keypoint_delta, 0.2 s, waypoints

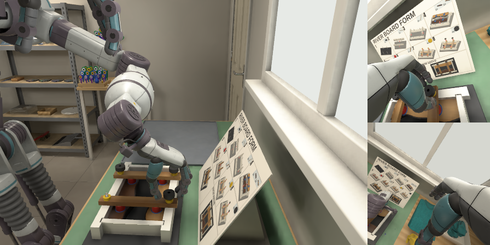R -180 29 422, 0 100 0, 100 0 -5, 119, tips 21 -14 152, 30 130 154, 6 130 155. L -46 453 622, -1 100 -1, -95 -1 -30, 42, tips 21 -26 153, 33 -88 155, 9 -88 155. Base. Camera 561, 0 36 93, 100 1 0

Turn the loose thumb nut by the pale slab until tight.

R500500499499499500499499501t500500500 L509499521506501502497501500t500499500i500501500 B500500500
